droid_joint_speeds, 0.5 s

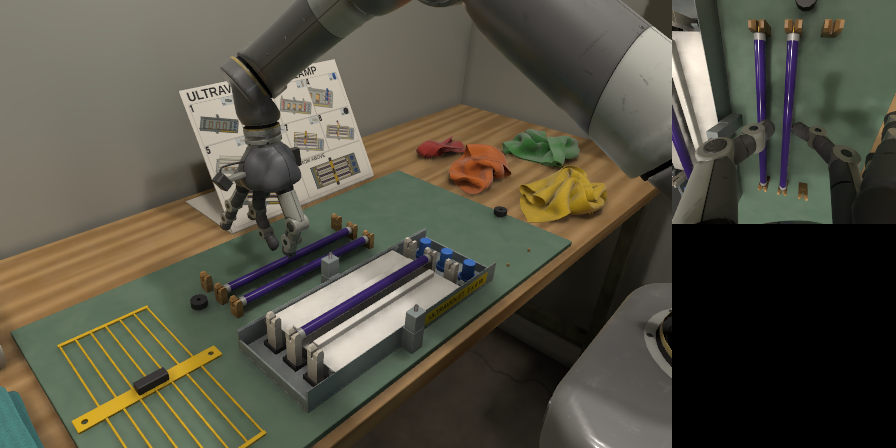R joints 0 52 -1 73 -20 76 -20, 687 -3 77, -17 1 -99, 98 -5 -17, 23, tips 0 -25 176, 30 125 156, 0 22 178, -30 124 157. Torso joints 800. Base. Camera 82 494 565, 60 -63 -50, -72 -69 1

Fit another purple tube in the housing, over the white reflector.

[0.00, 0.03, 0.00, -0.01, 0.01, -0.02, 0.01, 0.85, 0.000, 0.000, 0.000, 0.000, 0.000, 0.000, 0.000, 0.000, 0.000, 0.000, 0.000, 0.000, 0.000, 0.000, 0.000, 0.000]
